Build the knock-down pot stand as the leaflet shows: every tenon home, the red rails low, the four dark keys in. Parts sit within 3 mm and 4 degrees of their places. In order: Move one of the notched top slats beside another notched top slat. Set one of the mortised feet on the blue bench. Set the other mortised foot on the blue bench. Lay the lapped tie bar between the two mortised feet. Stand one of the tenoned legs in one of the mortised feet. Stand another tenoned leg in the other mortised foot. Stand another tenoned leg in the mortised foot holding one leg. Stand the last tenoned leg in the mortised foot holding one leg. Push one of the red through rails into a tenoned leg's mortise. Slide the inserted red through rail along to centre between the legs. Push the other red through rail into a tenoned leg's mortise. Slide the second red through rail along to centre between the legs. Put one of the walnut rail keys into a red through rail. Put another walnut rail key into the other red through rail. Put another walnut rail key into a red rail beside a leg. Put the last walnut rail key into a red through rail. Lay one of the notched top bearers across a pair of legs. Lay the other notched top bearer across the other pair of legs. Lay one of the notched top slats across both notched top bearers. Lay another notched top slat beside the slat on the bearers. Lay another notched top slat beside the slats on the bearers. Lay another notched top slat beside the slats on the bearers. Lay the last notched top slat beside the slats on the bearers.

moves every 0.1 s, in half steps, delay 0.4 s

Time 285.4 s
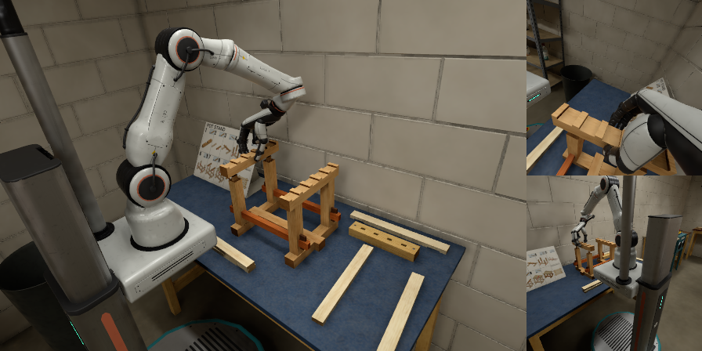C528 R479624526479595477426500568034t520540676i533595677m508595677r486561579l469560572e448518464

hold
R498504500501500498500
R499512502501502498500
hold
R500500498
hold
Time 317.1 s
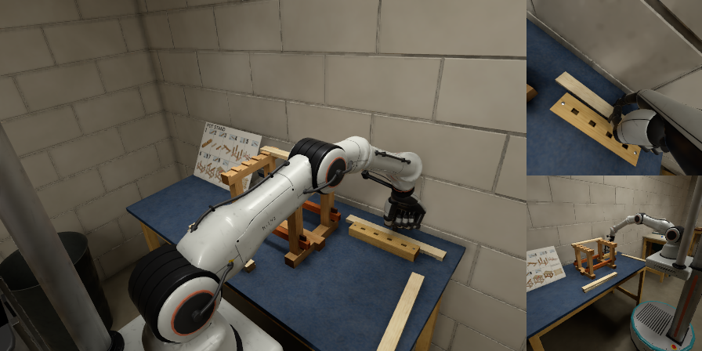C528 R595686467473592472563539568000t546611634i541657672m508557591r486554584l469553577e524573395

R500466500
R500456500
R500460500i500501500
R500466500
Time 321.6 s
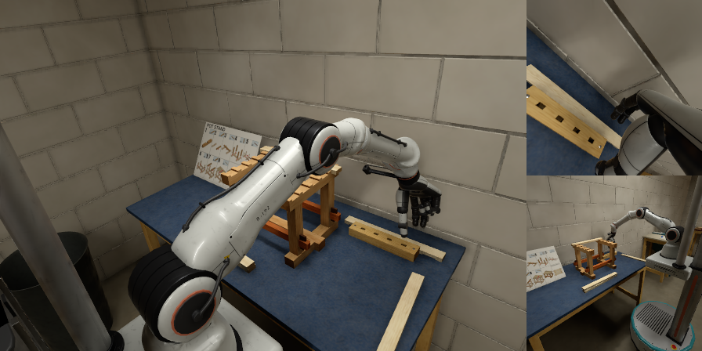C528 R611672461501595467571522567091t522512677i533623678m509625678r486557594l470555584e520561393

R532512478502492483500t500507500i500495500m500495500
R521526485502494489500t500502500i500497500m500496500
R510536491501496494500t500498500i500499500m500499500
R503540495t500504499i500496499m500495499r500500499l500500499
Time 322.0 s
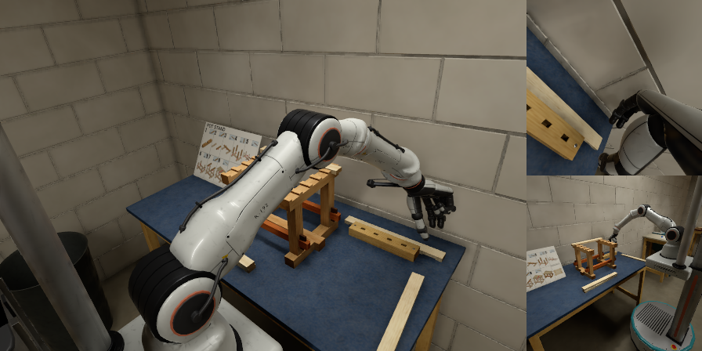C528 R623671455523592469571506570063t522524677i533607678m509609678r486557594l470555584e520556390

R501532498t500502500i501500500m500499500r501500500l501500500
R500518498t500505500i500498500m500497500r500500499
Rt500499500i500502500m500501500r500500501l500500501
R498498500i500501500m500501500
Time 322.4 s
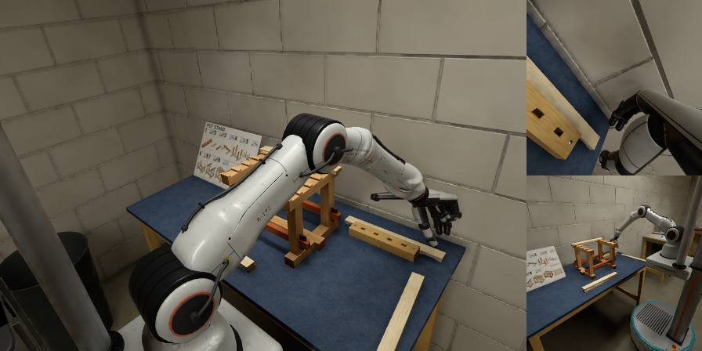C528 R628677452530591471568501573055t522527677i533603678m509604678r486557594l470555584e522558389

hold
hold
Rl501500500
R500508498
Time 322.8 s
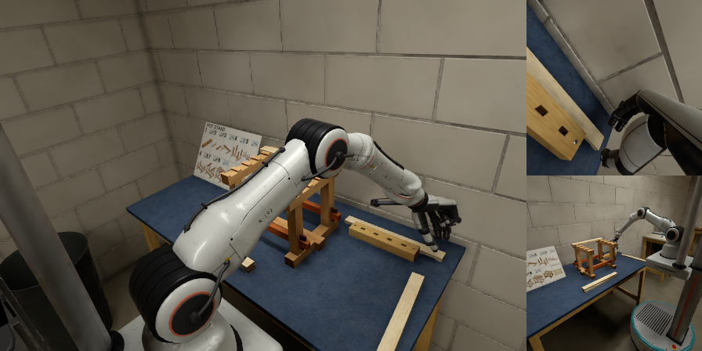C528 R628681452531591471568500573050t522531676i534602678m509602678r486557594l470555584e523561390

R500526498
R500538498
R500536498
R500528498
R498524499
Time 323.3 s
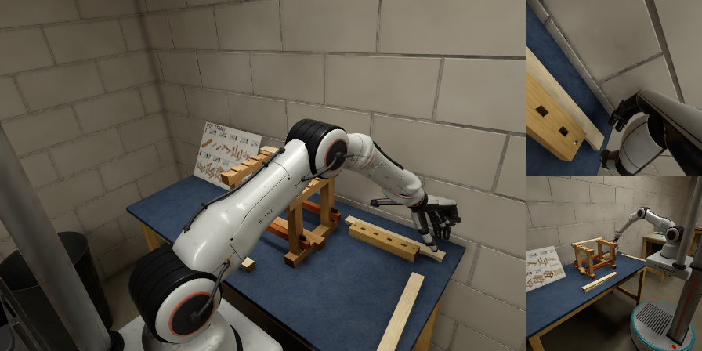C528 R628682453531591471568500573052t522530676i534603678m509603678r486557594l470555585e523562390

R500516500
hold
hold
hold
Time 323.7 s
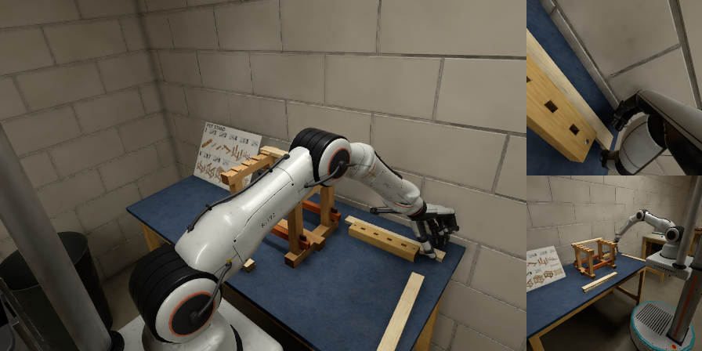C528 R628690452530591471568501573052t522530676i534603678m509603678r486557594l470555585e525567391

Rt500504500i500496500m500495500
hold
Ri500496500m500495500
Rt500503500i500496500m500495500
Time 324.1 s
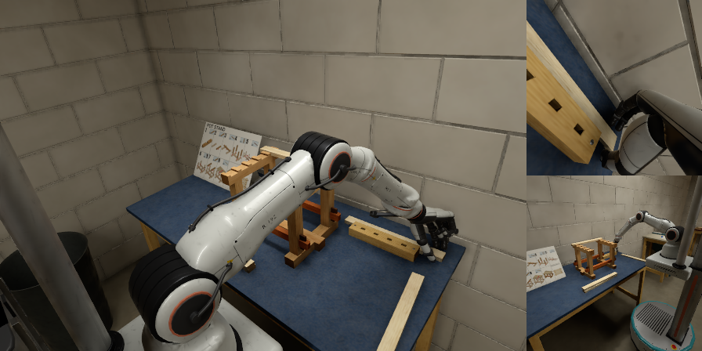C528 R628692452531591471568500573052t522530676i534602678m509603678r486557594l470555585e525569392

Ri500496500m500495500
Rt499503500i500496500m500495500
Rt499503500i500496500m500495500
Rt500503500i500496500m500495500
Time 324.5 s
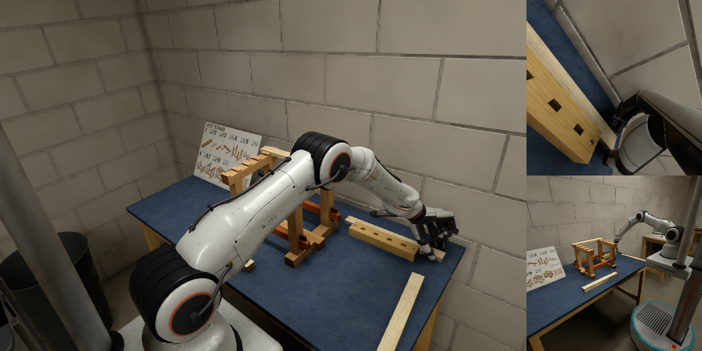C528 R628692453531591471568500573043t522533676i534598678m509597678r486557594l470555585e525569391

Rt500503500i500495500m500495500
R497500497t500504500i500495500m500495500
Rt500501500i500499500m500499500
Rt501506499i499498499m500498499r500501498l500500498
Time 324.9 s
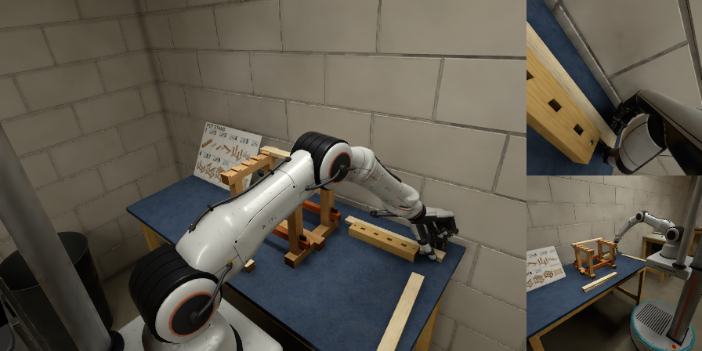C528 R628692453531591471568500573034t521537676i534594678m509591678r486557594l470555585e525569391

Rr500500496l500500496
Rt500507499i500496499m500496499r500500496
Rr500500496l501501497
Rr500501497l501501497
R498500499r500501497
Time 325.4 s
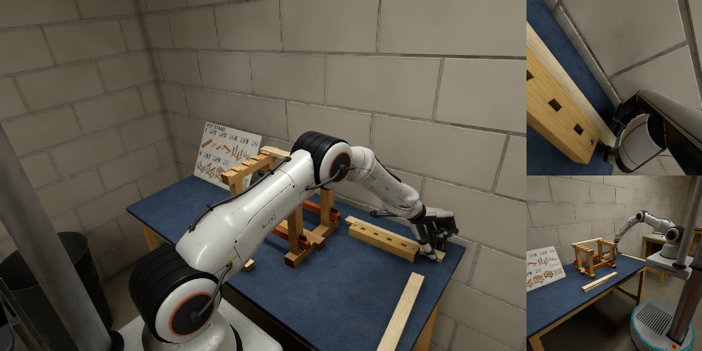C528 R628692452531591471568500573031t521538677i534592678m509588678r486557594l470555584e525568391

R508500492
R524500478
R539500466
R546500460t501509498i499496499r499501498l500501499
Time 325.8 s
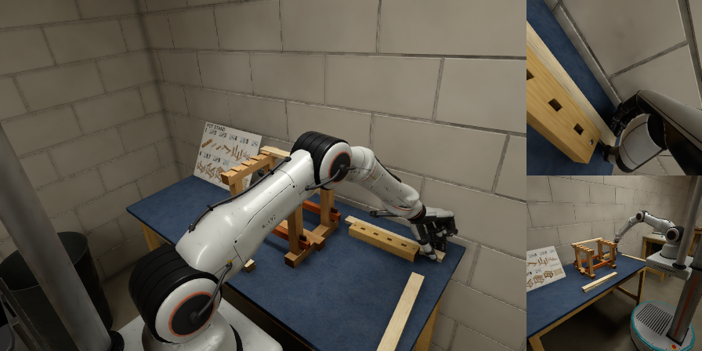C528 R628692452531591471568500573030t521539677i534591678m509587678r486557589l470556580e525568391

R548500460502500500500t501511498i499495499m500495499r500501497l500501498
R550500459
R550500459t501512497i499494499m500494498r500501497l500501497
R550500459t501514497i499493498r499501497
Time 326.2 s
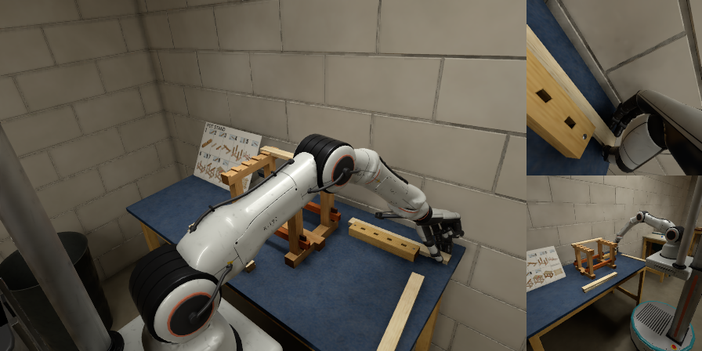C528 R633692449531591471568501573029t521538677i534591678m509587678r486558587l470557578e527570389

R549498462t501515497i499492498m499493497r499501497l500501497
R544498467
R540498470t502513497r500502498
R533502474t502509498
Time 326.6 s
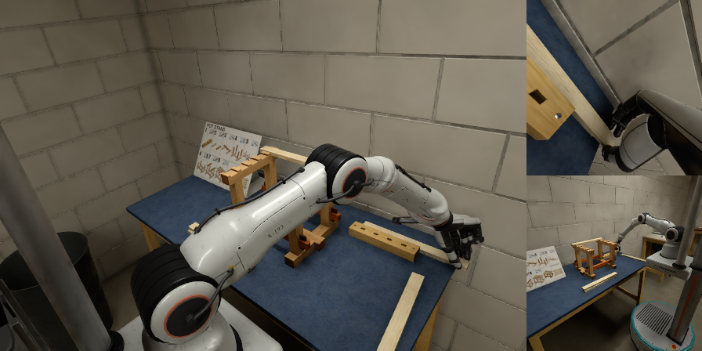C528 R644692441530591471568500573028t521539677i534591678m509586678r486559584l469558576e532574385

R523498482t502506499i499494499m500498500
Rt502507498
R501496498t502505499r500500499l500500499
Rt502503500m501500501
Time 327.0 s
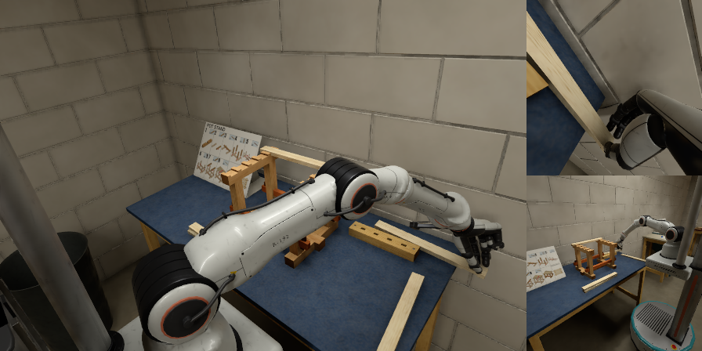C528 R653692433530591471568501573016t520547675i534588678m508581676r486560581l469559573e536580381

Rt502502500i499495499r499500500l501500500
Rt501501499i500498499r500500501l501500501
Rt500501499i500501500m499500499l500500501
Rt500500499i500502500m499501499
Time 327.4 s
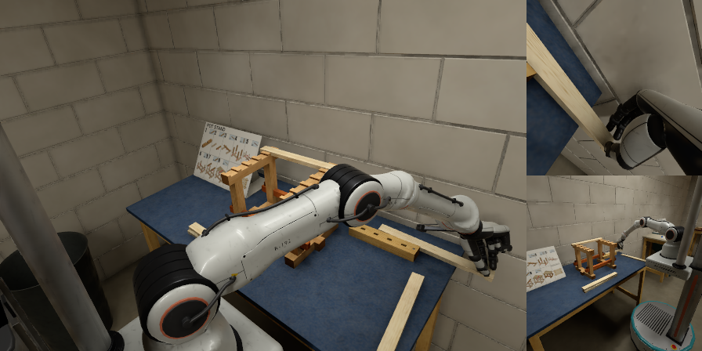C528 R656692431530591471568500573015t520547675i534587678m508579676r486561580l469559573e537582379

Rt500499500i500502500m499502499r500500499
Rt500498500i500503500m500503500
Rt500497500i500503500m500503500
Rt500489501i500508500m500514501r500498503l501498503
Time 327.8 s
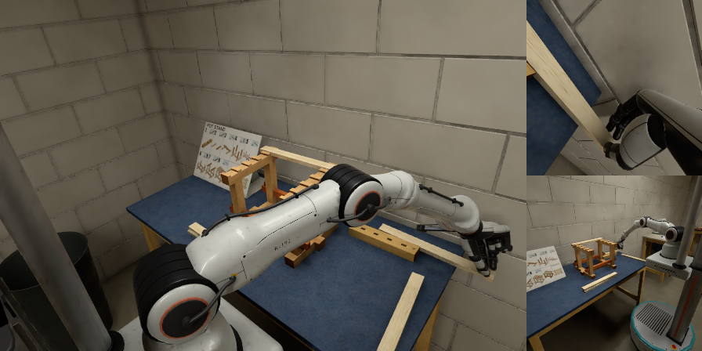C528 R656692431531591471568500573016t520546675i534587678m509579676r486561581l469559573e537582379

Rt501483501i500510500m500517502r500495505l501499504
Rt501483501m501514502r500498509l502496505
Rt502487501m501507501r500500506l501498506
Rr500500504l501499506
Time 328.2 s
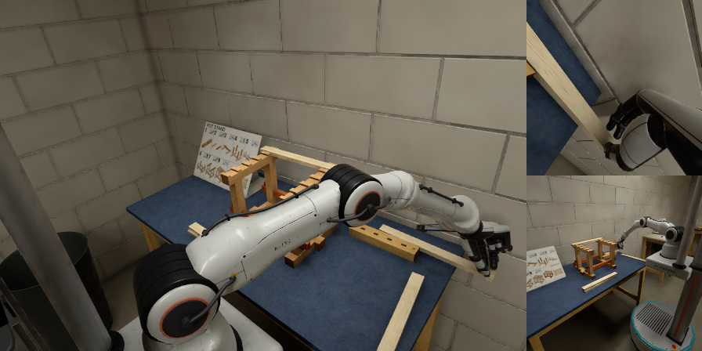C528 R656692431531591471568500573020t520545675i534591678m508582676r486560580l468559573e537582379

Rr500500503
Rt501500500r500500503l501500503
Rt501502500r500500503
Rt501504500
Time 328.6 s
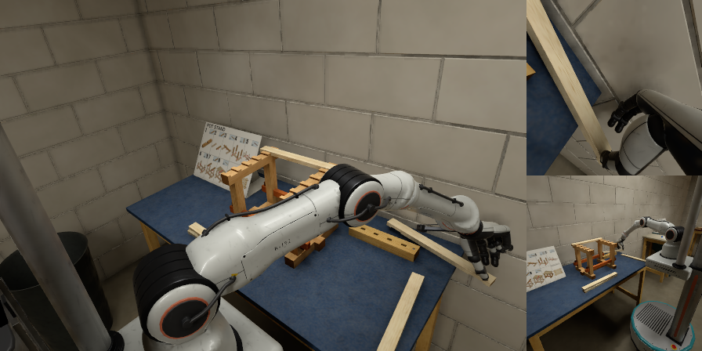C528 R656692431531591471568500573052t521526676i534600678m509599678r486557589l470555579e537582379

Rt501505500r500500502
Rt501505500
Rt501504500
Rt501504500
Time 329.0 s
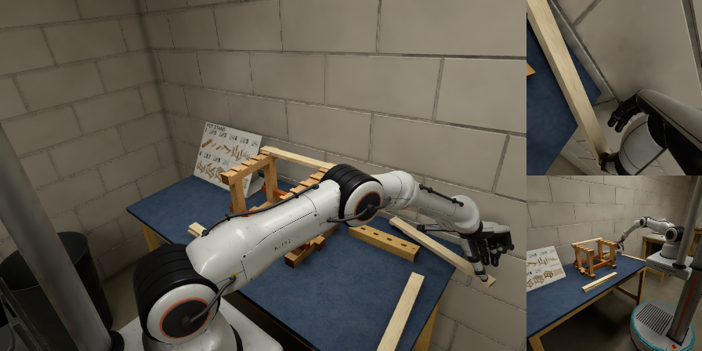C528 R656692431531591471568500573055t521524677i534600678m509600678r486557592l470555584e537582379

hold
Rt501503500
hold
hold
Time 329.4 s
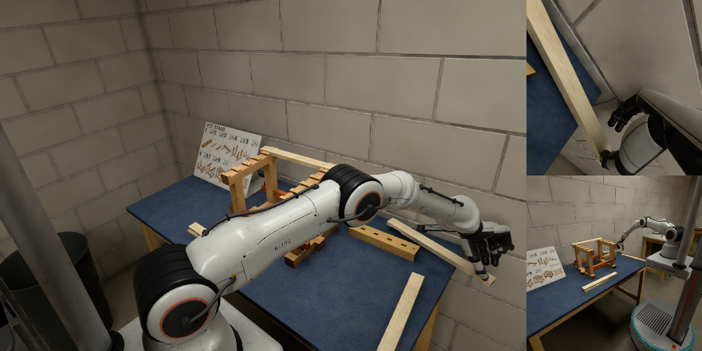C528 R656692431531591471568500573050t521529677i534600678m509600678r486557594l470555584e537582379

R498496500
R498494500
R498492500t501500500
R498490499
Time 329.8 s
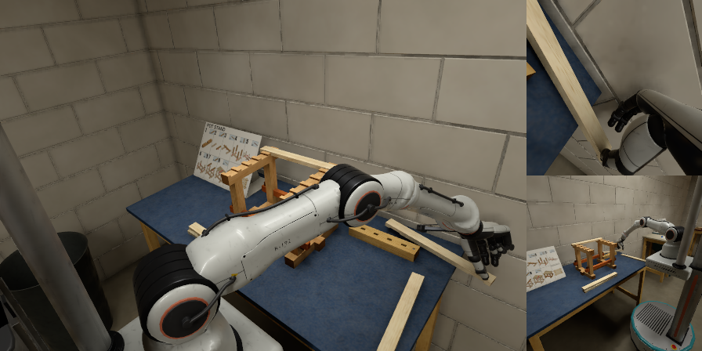C528 R656692431531591471568500573047t521532677i534600678m509600678r486557594l470555584e537582379

R498490499
R498490499
R497490497
R497484497t500499500
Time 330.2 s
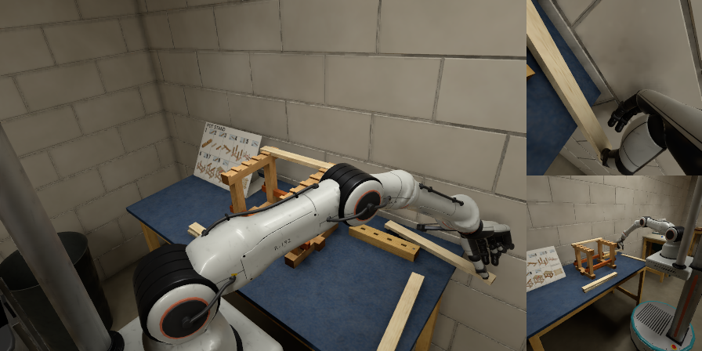C528 R656691431531591471568500573047t521532677i534600678m509600678r486557594l470555584e537582379

R495478495t499501500
R495478495
hold
R498496499
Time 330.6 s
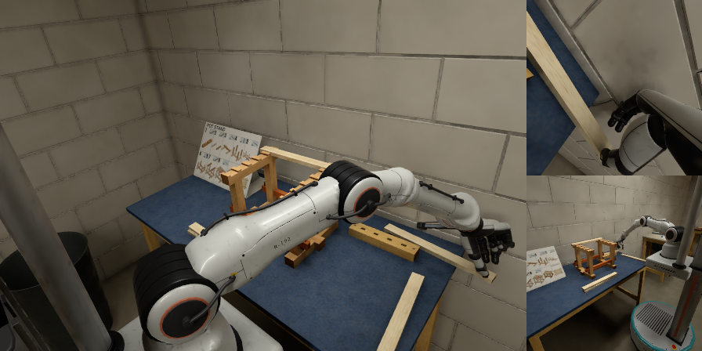C528 R656689431531591471568500573047t522532677i534600678m509600678r486557594l470555584e537580379

hold
hold
hold
R494476501500502500500
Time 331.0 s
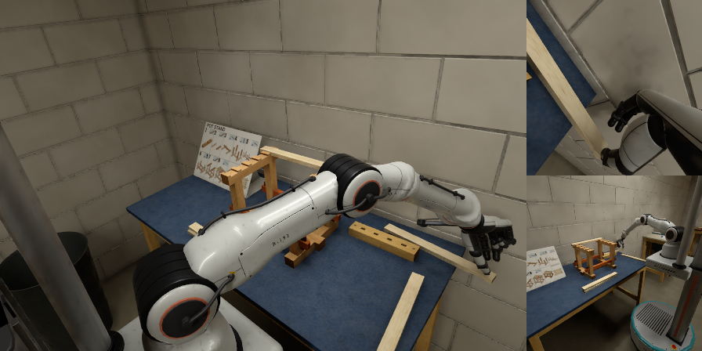C528 R656686430531591472568500573046t521533677i534600678m509600678r486557594l470555584e536576379

R485454508503502503500
R466444520510504508500
R445454529516508515500
R432460543519510520500
R428468550522510524500
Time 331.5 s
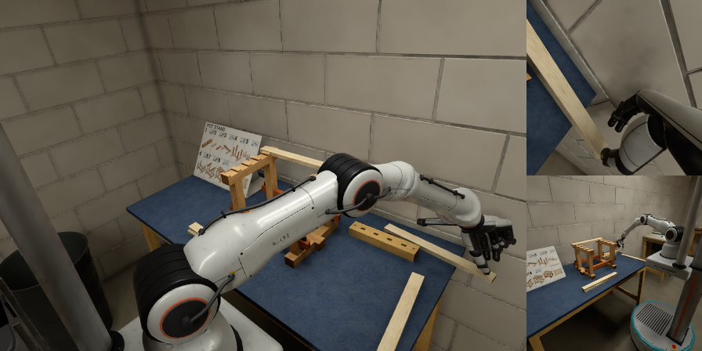C528 R655685431530591471569500573046t521533677i534600678m509600678r486557594l470555584e536575379

R432476553522510522500
R439484553519510520500
R445494554519508520500
R456504547518506516500
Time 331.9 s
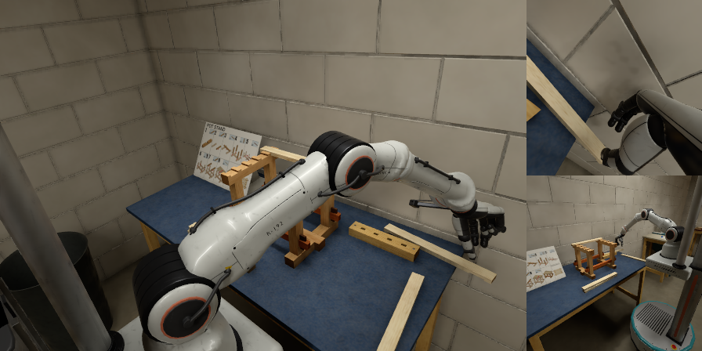C528 R645675437521596480572499569046t521533677i534600678m509600678r486557594l470555584e532563379

R469522534513504511500
R482536519508502506500
R491542506
R498536500
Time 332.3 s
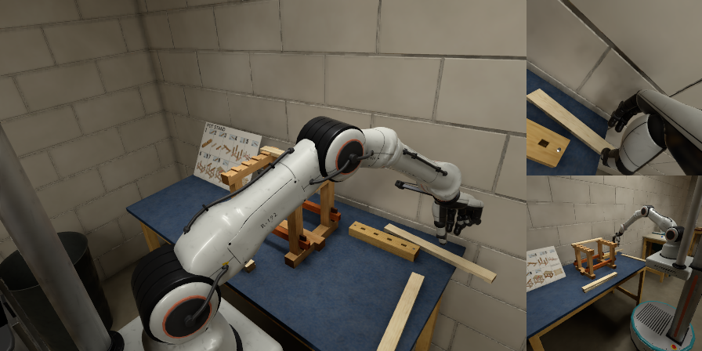C528 R631671450506600494577499564046t521533677i534600678m509600678r486557594l470555584e528557381

R498520500
hold
hold
hold
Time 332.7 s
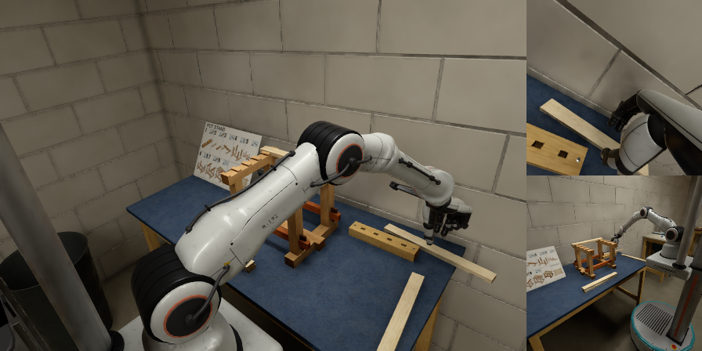C528 R627678455501600500578500562046t521533677i534600678m509600678r486557594l470555584e529561382

R500498498t500497500i500502500m500503500
Rt500492500i500508500m500509500
Rt500487500i500512500m500513500
hold
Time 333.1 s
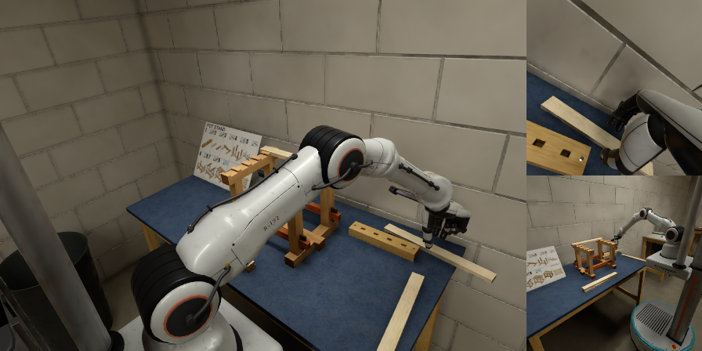C528 R626681455501600500578500562046t521533677i534600678m509600678r486557594l470555584e529563383

hold
Rm500501500
hold
hold
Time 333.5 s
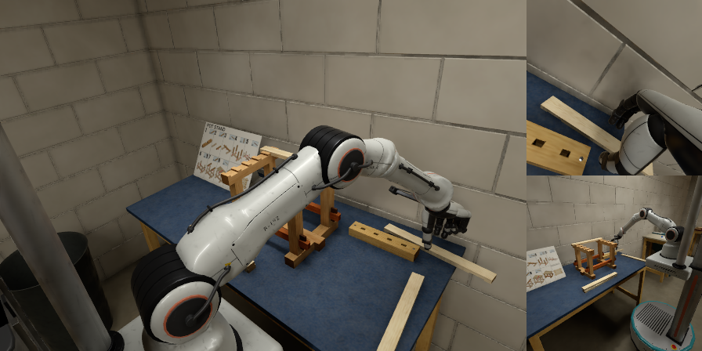C528 R627681455501600500578500562067t521523677i534610678m509611678r486557594l470555584e529563383

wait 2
R498500499
R498518499
R497536497500500502500
R497542497
R500536498
R498528499
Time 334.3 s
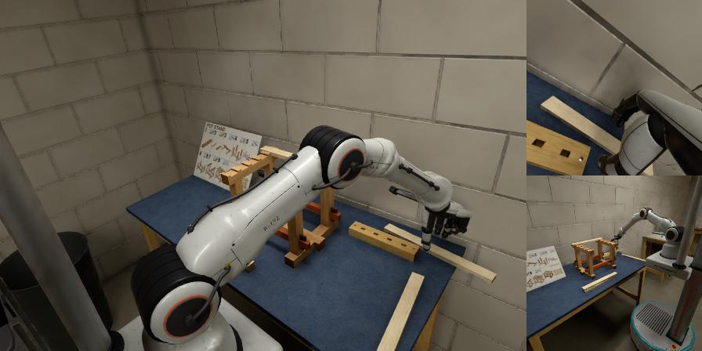C528 R627681455501600500578499562073t521519677i534613678m509613678r486557594l470555584e529563383

R498522499
hold
hold
hold
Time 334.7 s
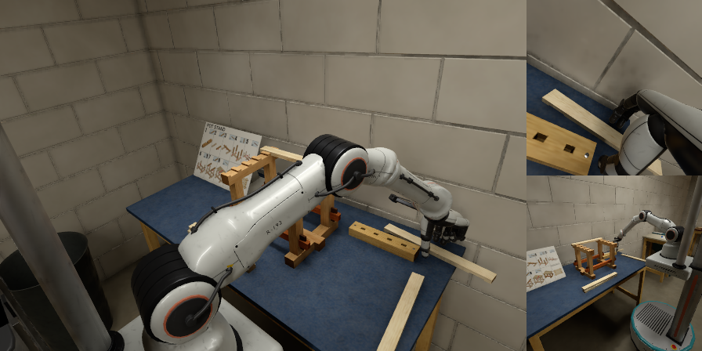C528 R626690455499600500578500562073t521519677i534613678m509613678r486557594l470555584e531568384

R498498499
Rt500504500i500497500m500497500
Rt500509500i500492500m500492500
Rt500512500i500488500m500488500
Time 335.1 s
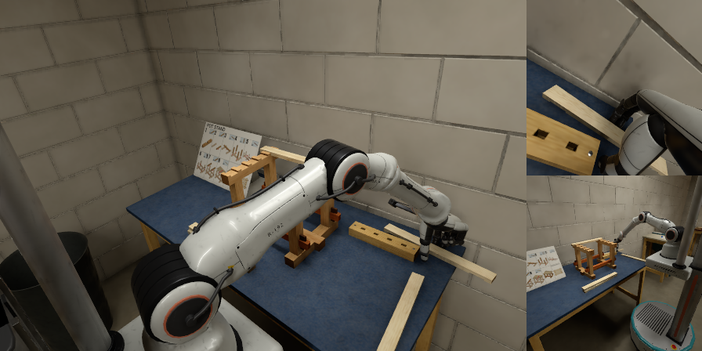C528 R626693455500600500578500562073t521519677i534613678m509613678r486557594l470555584e531570384

Rt500511500i500498500m500488500
Rt500510500i500504500m500488500
Rt500510500m499500500
Rt500510500m500503500
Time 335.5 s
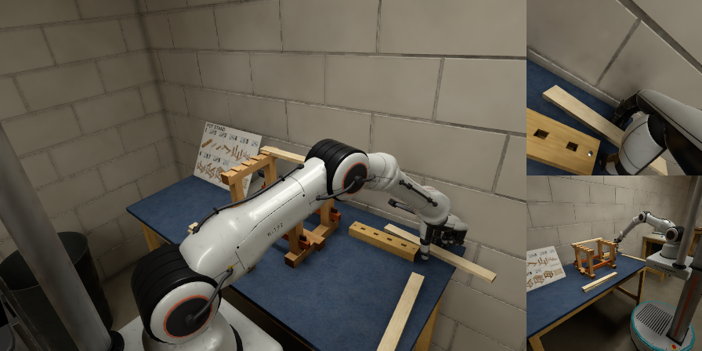C528 R626693455500600500578500562061t521525677i534607678m509608678r486557594l470555584e531570384

Rt500502500i500499500m500499500
Rt501505498i499493499m500490498r500500498l500500499
Rt502517494i499487498m500485496r500500496l500501497
Rt503531489i498482497m499481494r500500496l501500496
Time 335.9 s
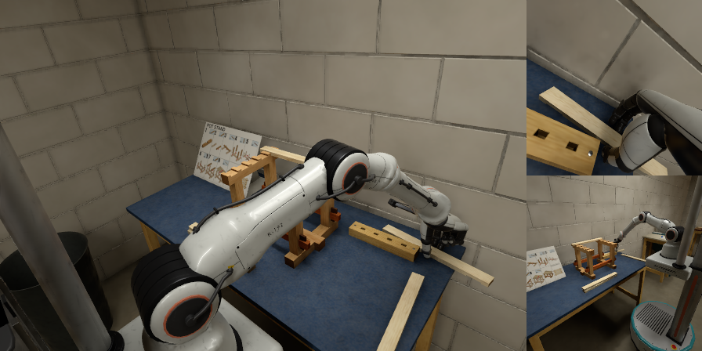C528 R626693455500600500578500562044t521538677i534609678m509599678r486557594l470555584e531570384

Rt503531489i499485497m499481493r500500496l501501496
Rt502530489m499479492r500500496l501501496
Ri499489497r500500496
Rt501530489r500501496l500501497
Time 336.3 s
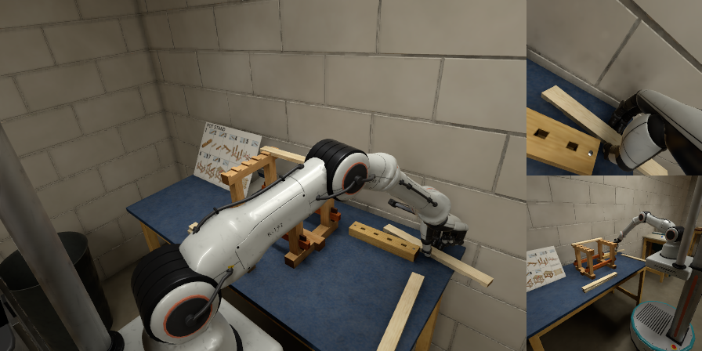C528 R626693455500600500578500562032t522544675i533599677m509595678r486557591l470556582e531570384

Rr499501496l500501497
hold
R500494498r499501496l500501497
R500474498
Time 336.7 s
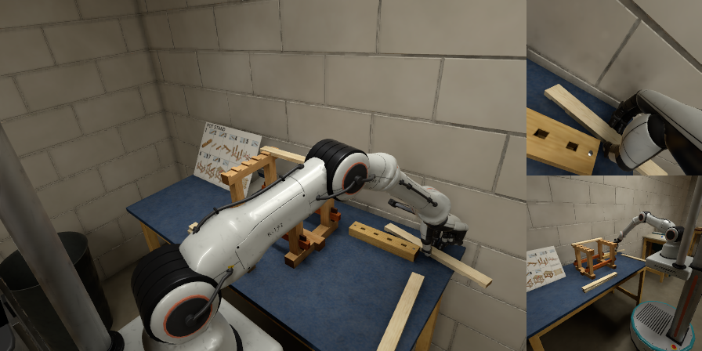C528 R626693455500600500578500562030t523545675i533597677m509595678r486557586l470557578e531570384

R496448499
R486424503t500530489r500502499l500501499
R473412508502498500500
R464408513
